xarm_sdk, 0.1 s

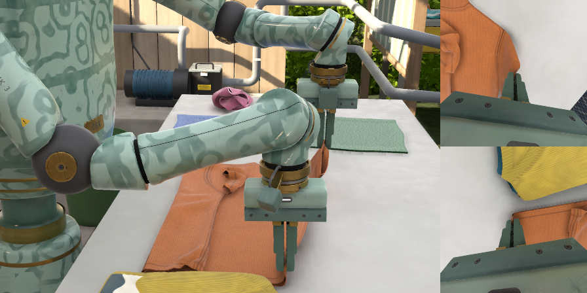R 502 -93 835, 4 0 -100, -97 -22 -4, 3. L 496 269 900, 1 0 -100, 98 22 1, 3. Base. Camera 652 -833 1269, -30 90 -33, 95 32 0
right.set_servo_cartesian([502.3, -93.3, 835.1, -177.7, -0.4, -77.3])
right.set_gripper_position(25)
left.set_servo_cartesian([495.8, 268.9, 899.8, 179.6, 0.0, 102.5])
left.set_gripper_position(27)
base.move(0.0, 0.0, 0.0)

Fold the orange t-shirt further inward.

right.set_servo_cartesian([494.5, -95.9, 841.6, -174.7, -0.6, -77.3])
right.set_gripper_position(0)
left.set_servo_cartesian([467.6, 262.6, 920.3, 178.7, -0.1, 102.5])
left.set_gripper_position(0)
